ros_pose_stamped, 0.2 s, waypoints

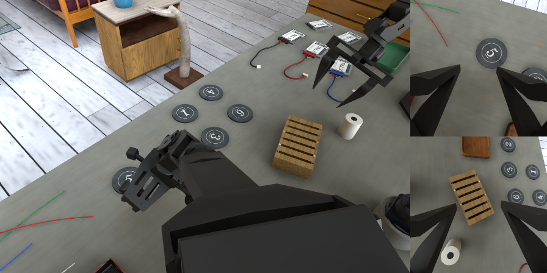R 266 -68 159, 16 53 -83, 98 2 20, 66. L 407 361 66, 50 20 -84, 33 -94 -2, 54. Camera 102 503 562, 46 -49 -74, -69 -72 5
right_pose: {position: {x: 0.2658, y: -0.0683, z: 0.1592}, orientation: {x: -0.650, y: -0.703, z: -0.259, w: 0.125}}
right_gripper: {position: 0.0660}
left_pose: {position: {x: 0.4067, y: 0.3613, z: 0.0655}, orientation: {x: -0.947, y: -0.160, z: -0.273, w: 0.057}}
left_gripper: {position: 0.0540}

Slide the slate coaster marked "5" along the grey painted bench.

right_pose: {position: {x: 0.2660, y: -0.0677, z: 0.1596}, orientation: {x: -0.650, y: -0.702, z: -0.260, w: 0.126}}
left_pose: {position: {x: 0.4118, y: 0.3496, z: 0.0512}, orientation: {x: -0.947, y: -0.148, z: -0.277, w: 0.058}}
left_gripper: {position: 0.0541}
